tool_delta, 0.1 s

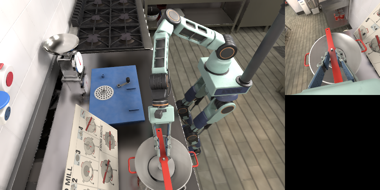R 88 702 296, 7 70 -71, -100 0 -9, 25. Base. Camera 881, 1 77 64, 100 -1 0

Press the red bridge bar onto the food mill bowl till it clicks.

R495500505500500500475
